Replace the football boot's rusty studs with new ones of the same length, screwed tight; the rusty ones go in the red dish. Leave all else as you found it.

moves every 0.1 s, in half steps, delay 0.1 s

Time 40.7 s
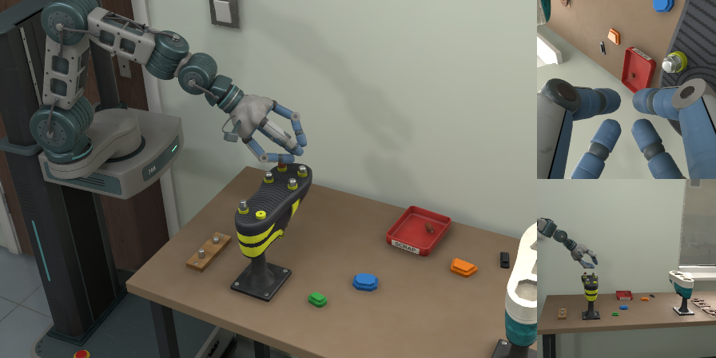C534 R502716607574566485478545586023t500479657i521500657m500521657r479500657e392644631

R383530493511506522500
R391548494514506528500
R397562494513506534500
R410578496514506541500
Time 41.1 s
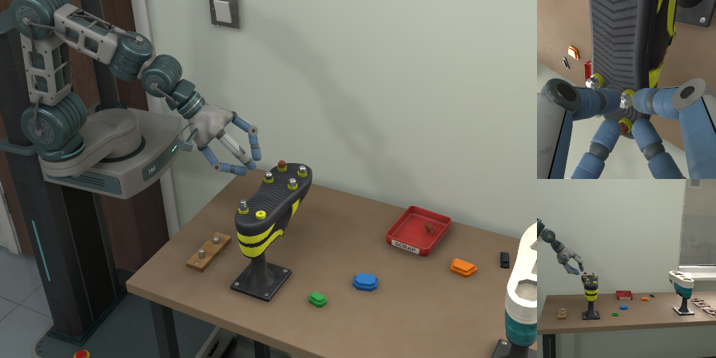C534 R477724606561578487476534591023t500479657i521500657m500521657r479500657e376642635

R421592494515508545500
R436604497515508548500e558516479
R448610498514508549500
R457608500511508549500
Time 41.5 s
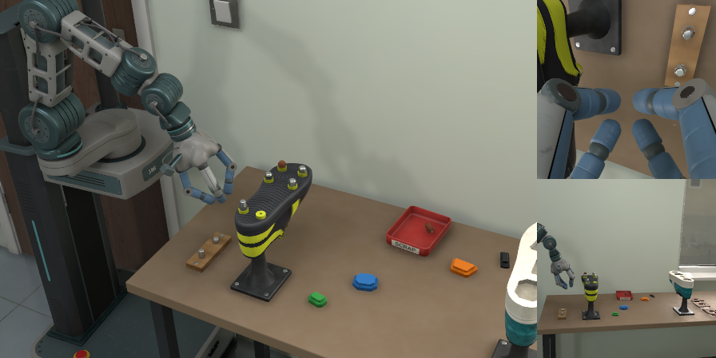C534 R458748605528596495473513595023t500479657i521500657m500521657r479500657e385644631

R472602498510506545500
R480580499507506536500
R484554500505504524500
R491528502502502511500
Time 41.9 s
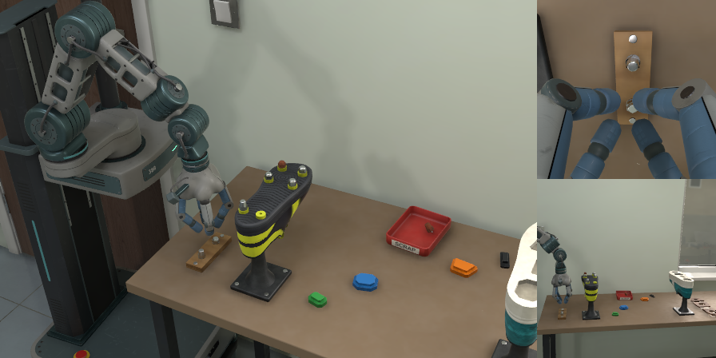C534 R453765605501600500475500597023t500479657i521500657m500521657r479500657e403650624

hold
hold
R502498499500500500500
hold
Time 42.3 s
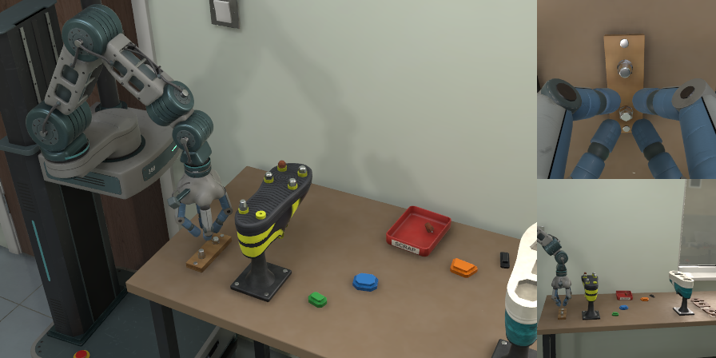C534 R452766606500600500475500597023t500479657i521500657m500521657r479500657e404651624

hold
R493508485
R484518469
R482528468
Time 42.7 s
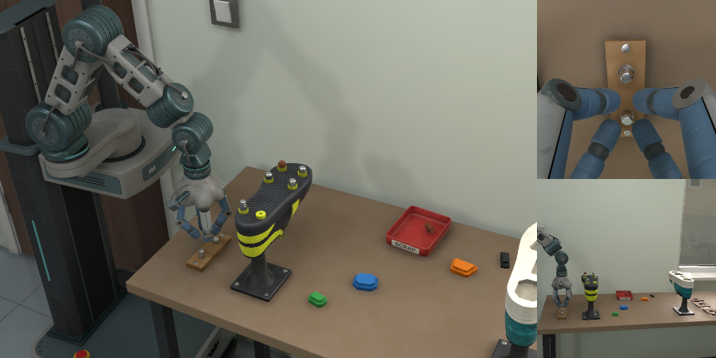C534 R451768603500600500475500597023t500479657i521500657m500521657r479500657e404651623

R487534476
R495534488
R499528496
R500516500
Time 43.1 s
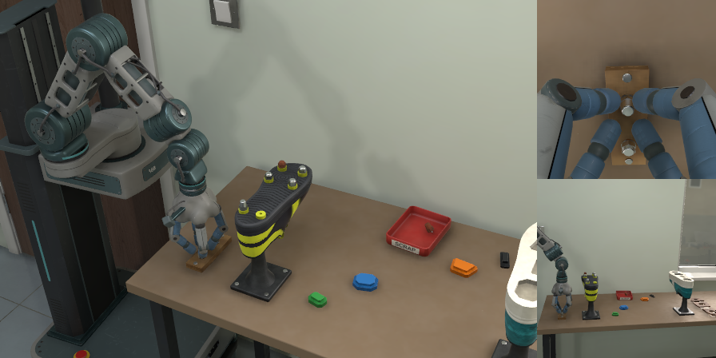C534 R449775599500600501475499597023t500479657i521500657m500521657r479500657e407655619

R500506500
hold
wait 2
R498502501
R498506501
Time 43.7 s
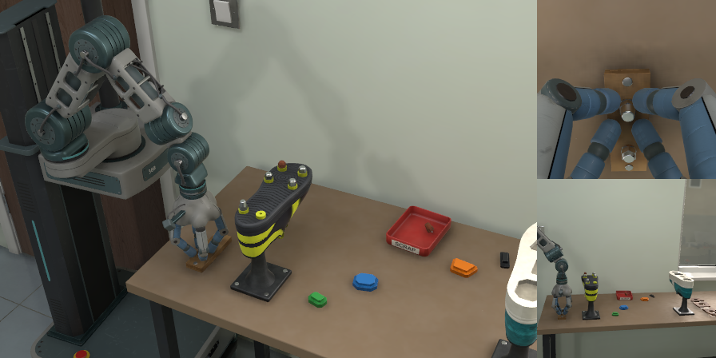C534 R449776599500600500475500597023t500479657i521500657m500521657r479500657e408655618

R501508502
R501508502
R502508499
R500510500
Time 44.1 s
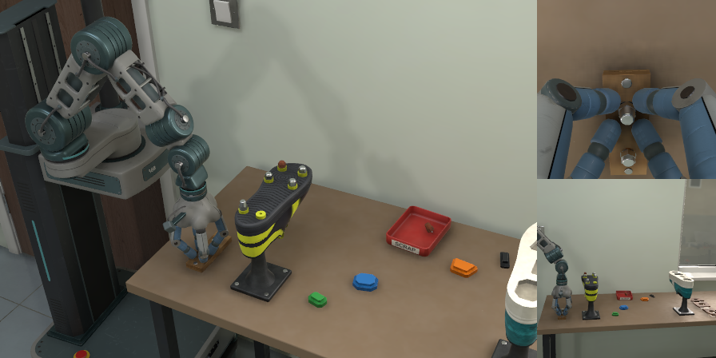C534 R449778599500600500475500597023t500479657i521500657m500521657r479500657e409656618

R500510500
R500500500
hold
hold
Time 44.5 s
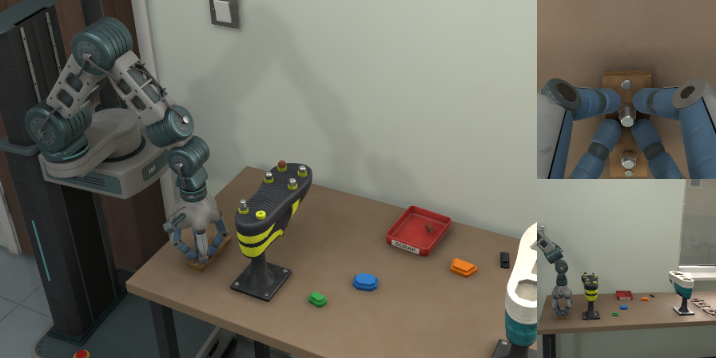C534 R449778599500600500475500597023t500479657i521500657m500521657r479500657e409656618

hold
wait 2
R500498500
R500496500t500504500i495500500m500495500r505500500
R500496500
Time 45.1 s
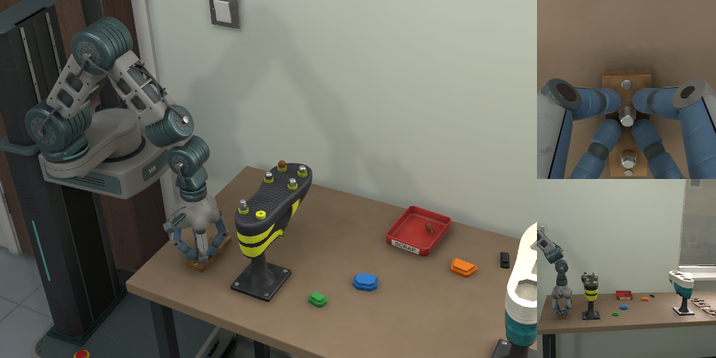C534 R449778599500600500475500597023t500479657i521500657m500521657r479500657e409656618

Rt500505500m500495500
Rt500505500i495500500m500495500r505500500
Rt500505500i495500500m500495500r505500500
Rt500501500i495500500m500499500r505500500
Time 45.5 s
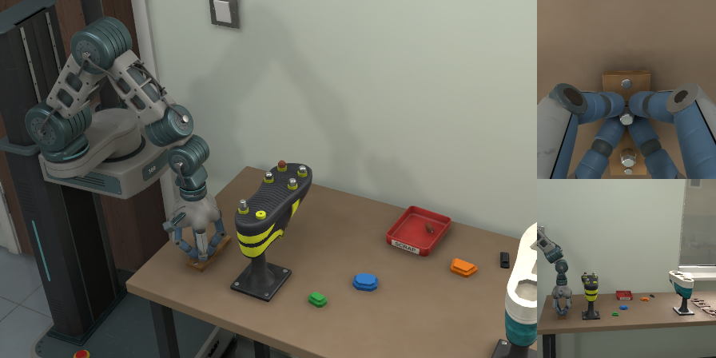C534 R449777599500600500475500597012t500485658i516500658m500516658r484500658e409655618

Rt500509495i486500492m500485492r514500492
Rt500519488i472500481m500471480r528500481
Rt500526482i462500469m500461469r537500469
Rt500524483i464500471m500463471r536500471
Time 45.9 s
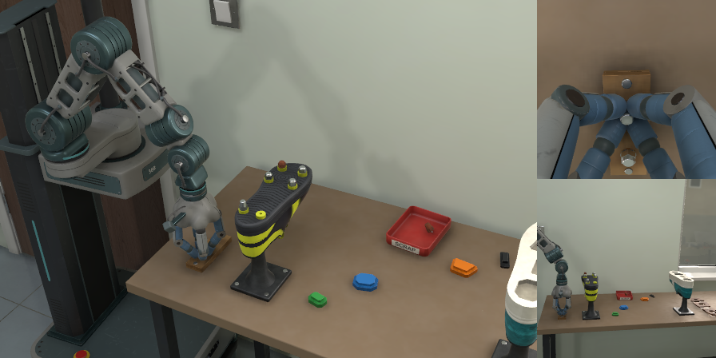C534 R449777599500600500475500597007t500487656i513500657m500513657r487500657e409655618

Rt500523484r535500472
Ri465500472
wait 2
R500494500
R500484500
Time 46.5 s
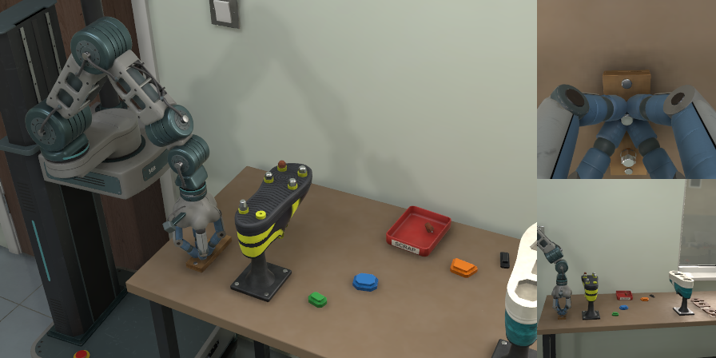C534 R449777599500600500475500597007t500488656i513500657m500513657r487500657e409655618

R502464499
R503446497500498500500
R509426489500494500500
R517410480500490500500
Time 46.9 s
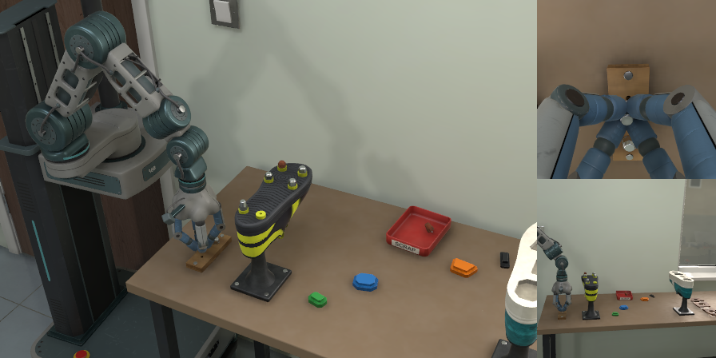C534 R450768599500600500474500597007t500488656i513500657m500513657r487500657e403651621

R525400473500488500500
R526396472501486502500
R528396471500486503500
R529396469500486503500
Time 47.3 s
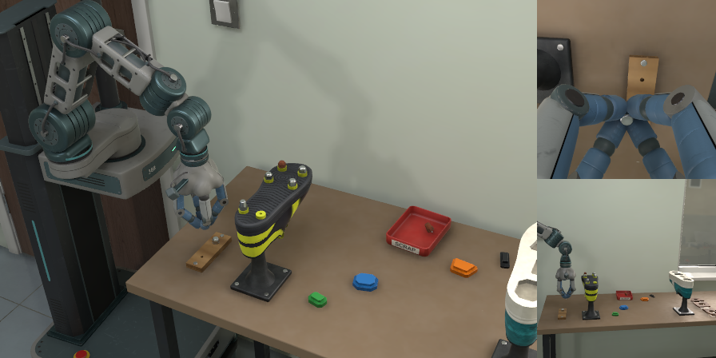C534 R454749594501600500467500594007t500488656i513500657m500513657r487500657e398647622

R535398467500484500500
R541404465500484500500t500522486
R554414461501482502500
R571428457501480502500e563520469
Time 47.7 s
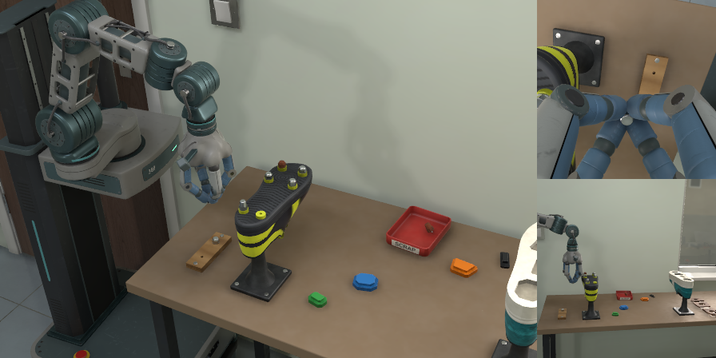C534 R462725586500600500455500589007t500488656i513500657m500513657r487500657e402646620

R586456452500480500500e582530460
R593484454498482501500e593538461
R585516463498486501500
R566542475500490500500
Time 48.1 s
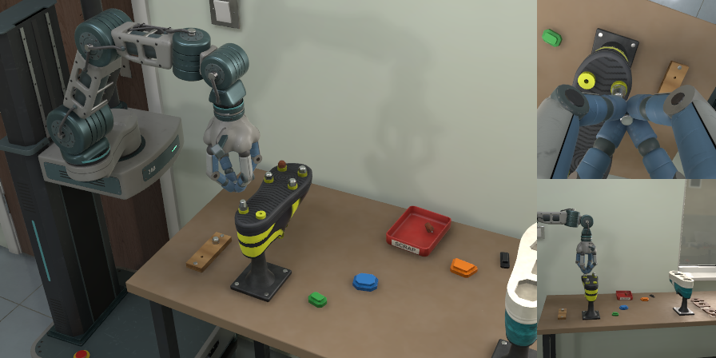C534 R477717577500600500444500583007t500488656i513500657m500513657r487500657e415651614

R535550485499494498500
R513544494
R503526500
R500512500
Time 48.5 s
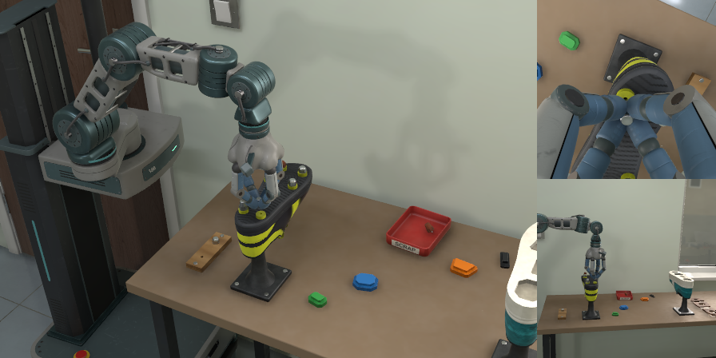C534 R486725574500600500440500580007t500488656i513500657m500513657r487500657e424656610

R500504500
hold
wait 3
R500502497
R500504497t500521486i464501471
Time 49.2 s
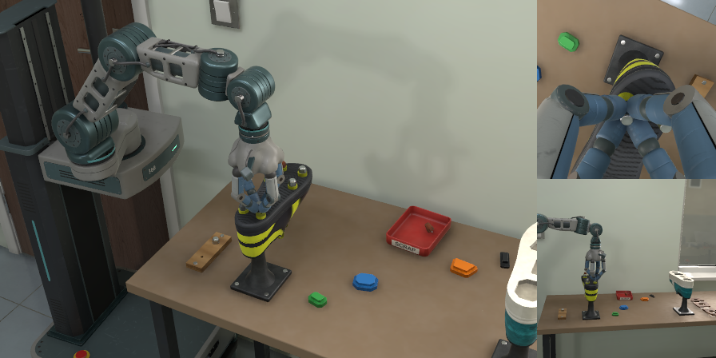C534 R486727574500600500440500580007t500488656i513500657m500513657r487500657e424656610

R502506499
R500508500
R500510500
R500500500
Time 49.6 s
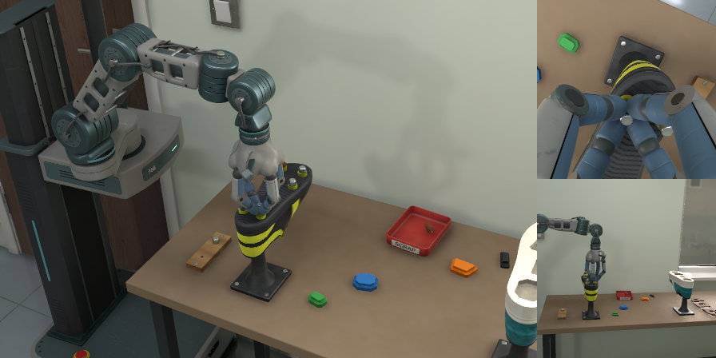C534 R486728573500600500440500580007t500487656i513500657m500513657r487500657e424656610

hold
hold
hold
hold
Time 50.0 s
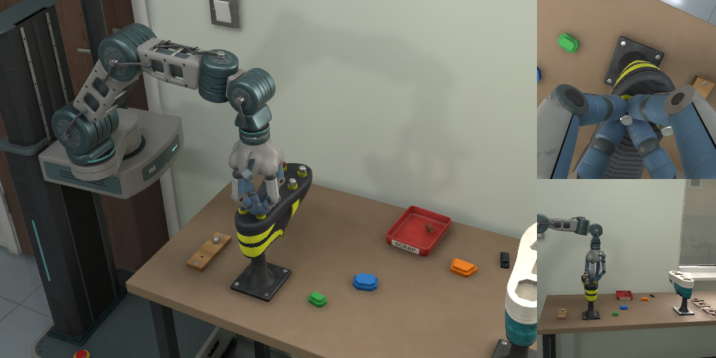C534 R486728573500600500440500580007t500487656i513500657m500513657r487500657e425656610

hold
R500502500500548500500
R500502500500596500500t500521487i464501471m500463471r535501471
R500502500500614500500
R500502500500616500500
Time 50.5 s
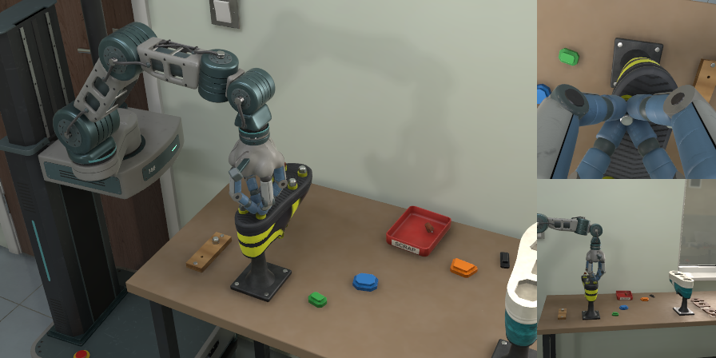C534 R486728573500600500471500596007t500487656i513500657m500513657r487500656e425656610

R498502501500618500500
R501502502500618500500
R500502500502616499500e500500497
R500500500502616499500
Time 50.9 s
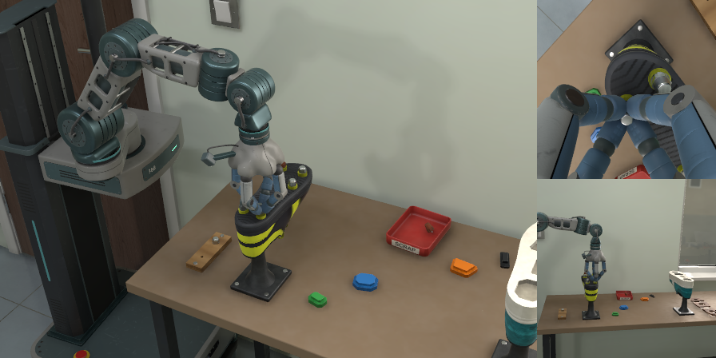C534 R487728574500600500563500578006t500488656i513500656m500513657r488500656e425654611

R500498500500616500500
R500498500500616500500
R500498500500616500500
R500498500500616500500e503500500
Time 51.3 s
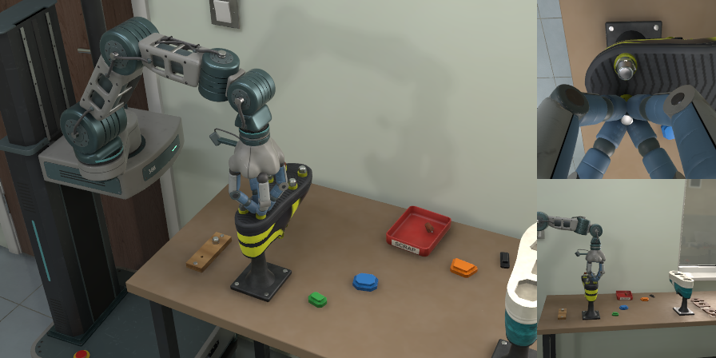C534 R487728574500600500600500503006t500488656i513500656m500513657r487500656e426653611

R500498500500618500500
R500498500500618500500
R500498500500616500500
R500498500500616500500
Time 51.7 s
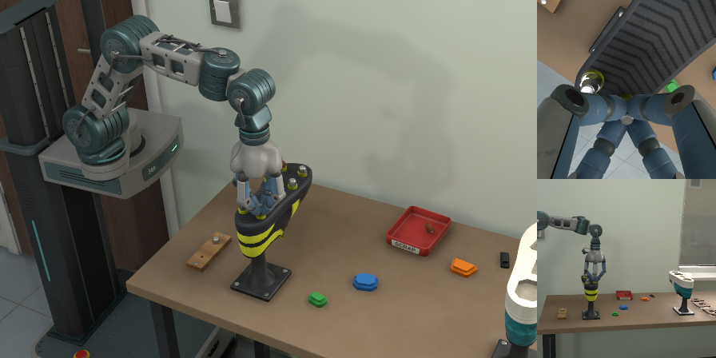C534 R487728574500600500575500433006t500488656i513500656m500513657r487500656e426653612

R502498499500616500500
R502498499500616500500e501498502
R502498499499618498500
R502498499499618498500
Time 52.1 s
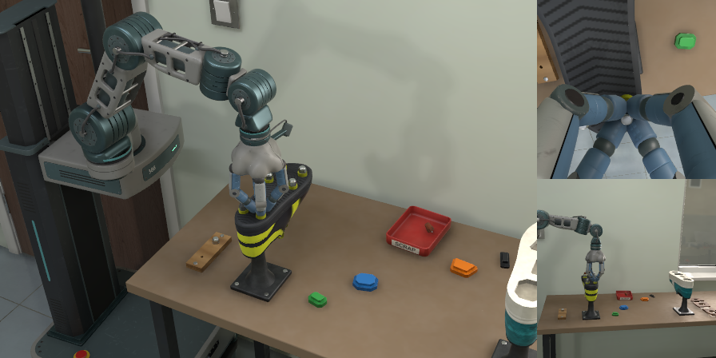C534 R487728574500600500498500400006t500488656i513500656m500513657r487500656e427651612

R502498499500616500500
R500498497500616500500
R500498497500616500500e501498502
R500498497500616500500t500520488i464501471m500463470r536501472
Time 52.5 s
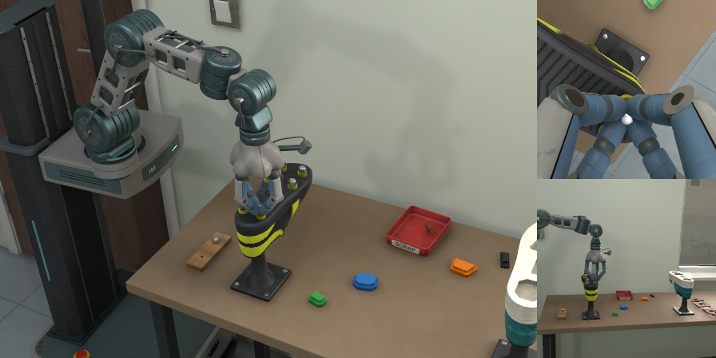C534 R487728574500600500423500436006t500488656i513500656m500513657r487500656e428650614

R500498497500616500500
R500498497500610500500
R499496498500570500500
R499492498
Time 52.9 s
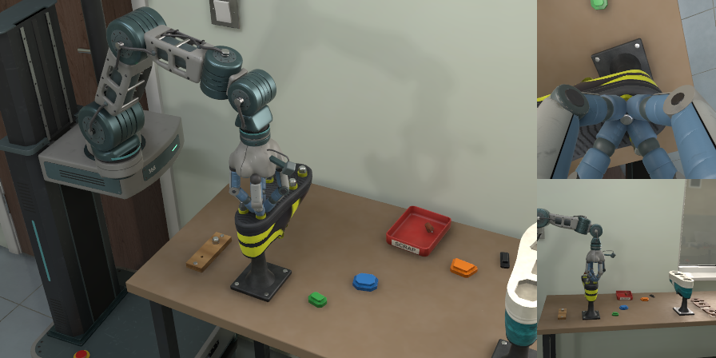C534 R487728574500600501401500515006t500488656i513500656m500513657r487500656e429649614

hold
R499492498497500500500
hold
hold
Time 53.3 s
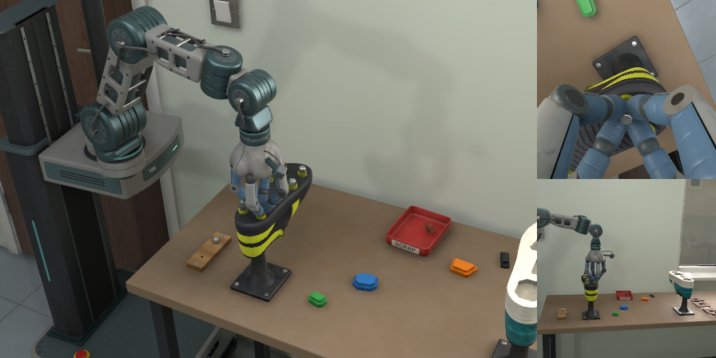C534 R487728574500600500404500527006t500487656i513500656m500513657r487500656e429649615

R500500500500500500500
hold
hold
hold
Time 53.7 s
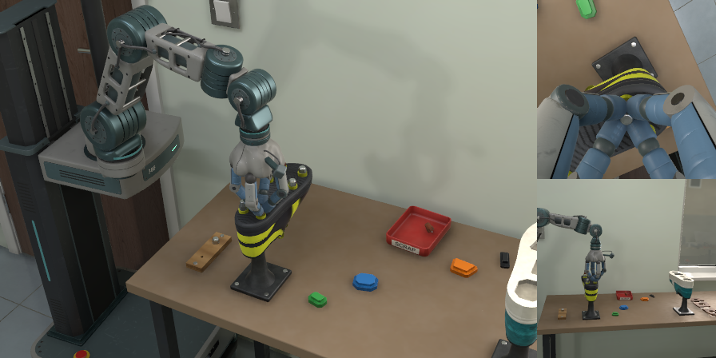C534 R487728574500600500404500527006t500487656i513500656m500513657r487500656e429649615

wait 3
Ri464501470r536501471
Rt500519489i465501472m500464472r534501473
Rt500509495i482501488m500481488r518501489
Rt500499500i501500500m500501500r499500500
Rt500498500i502500500m500502500r498500500
Rt500496500i504500500m500504500r496500500
Rt500496500r497500500
Ri503500500m500503500
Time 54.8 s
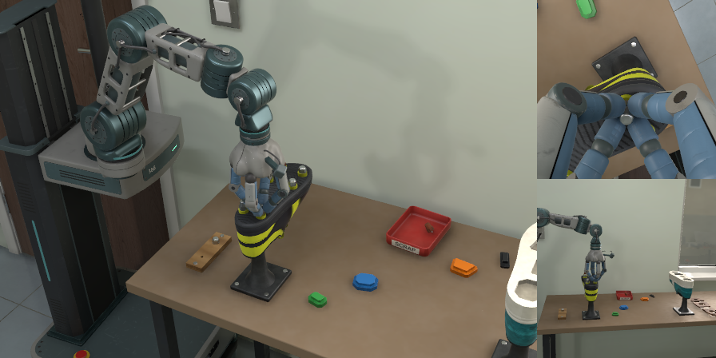C534 R487728574500600500404500527012t500485656i516500657m500516657r484500657e429649615

Ri503500500m500503500r497500500
Rt500498500m500503500r497500500
R500498500500468500500t500498501i502500500
R500494500500420500500t500498501
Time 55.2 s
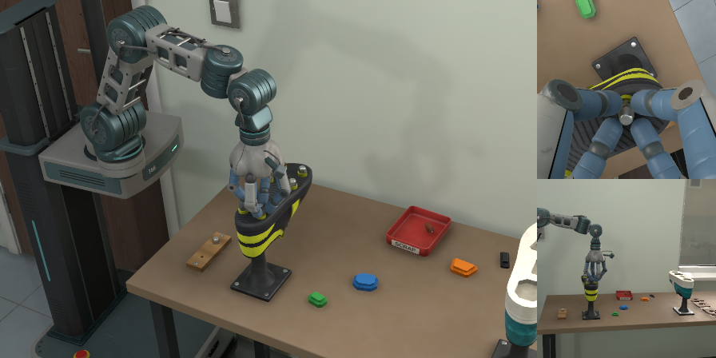C534 R487728574500600500403500524020t500481656i519500657m500520657r481500657e429649615

R499494498500390500500i501500501r499500501
R500496500500380500500i501500501
R500500500500378500500
R500500500500380500500
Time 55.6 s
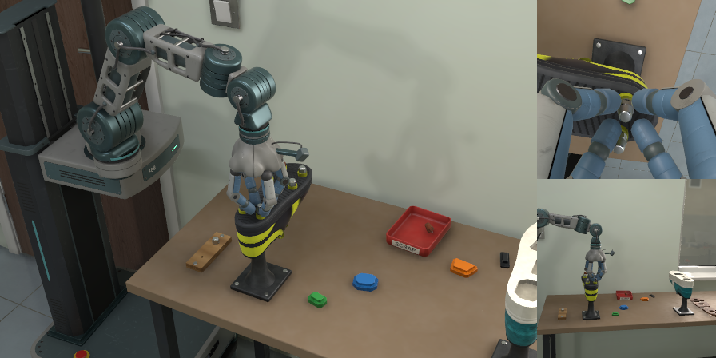C534 R486727574500600500415500447022t500480657i521500658m500520657r479500658e428649614

R502500499500380500500e494510490
R500502500501378502500
R498502501501378502500
R501500502500380500500
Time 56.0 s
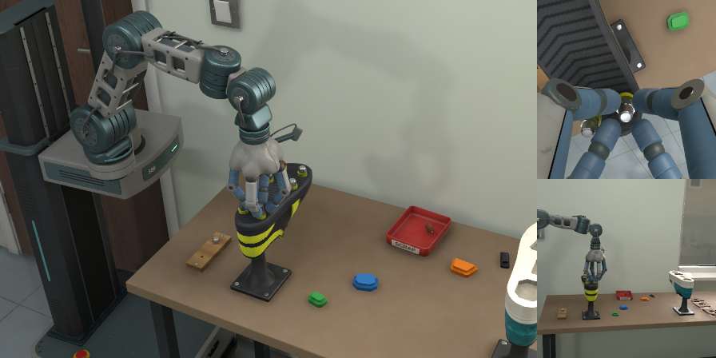C534 R486728574500600500500500400022t500480657i521500658m500520657r479500658e427651613

R501500502500380500500
R499500498500380500500
R500502500500380500500
R500502500500380500500e495510491
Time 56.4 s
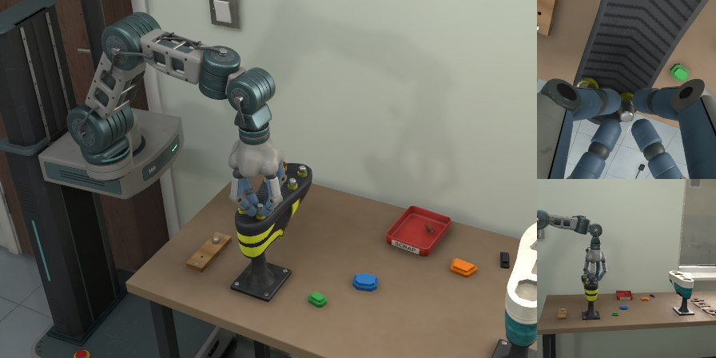C534 R487728574500600500578500437022t500480657i521500658m500520657r479500658e426652612

R500500500500380500500
R499500498500378500500
R501500502500378500500
R501502502500380500500
